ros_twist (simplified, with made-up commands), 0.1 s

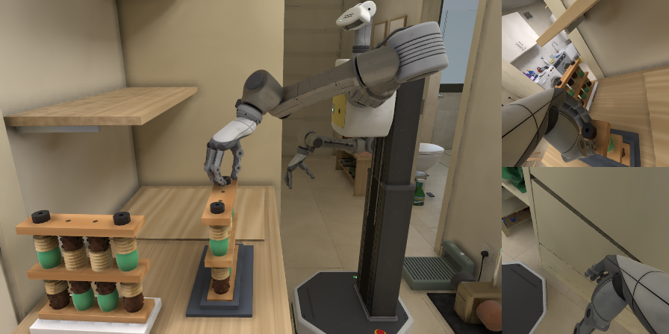R 222 -246 792, -38 0 -93, 93 2 -38, 104, tips 9 -10 133, 25 112 135, 7 113 135, -11 113 131. L 525 575 1118, 0 0 -100, -76 -65 0, 33, tips 15 -26 134, 25 -75 136, 7 -75 136, -11 -76 132. Base. Camera 446 1361 1400, 2 -95 -31, -100 -2 -1

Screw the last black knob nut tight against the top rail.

right_twist: {linear: {x: 0.000, y: 0.000, z: 0.000}, angular: {x: 0.00, y: 0.00, z: 0.00}}
right_gripper: {position: 0.104}
right_thumb: {thumb_x: 0.000, thumb_y: 0.000, thumb_z: 0.000}
right_index: {index_x: 0.000, index_y: 0.000, index_z: 0.000}
right_middle: {middle_x: 0.000, middle_y: 0.000, middle_z: 0.000}
right_ring: {ring_x: 0.000, ring_y: 0.000, ring_z: 0.000}
left_twist: {linear: {x: 0.004, y: 0.000, z: -0.001}, angular: {x: 0.02, y: 0.00, z: 1.80}}
left_gripper: {position: 0.033}
left_thumb: {thumb_x: 0.000, thumb_y: 0.000, thumb_z: 0.000}
left_index: {index_x: 0.000, index_y: 0.000, index_z: 0.000}
left_middle: {middle_x: 0.000, middle_y: 0.000, middle_z: 0.000}
left_ring: {ring_x: 0.000, ring_y: 0.000, ring_z: 0.000}
cmd_vel: {linear: {x: 0.000, y: 0.000}, angular: {z: 0.00}}
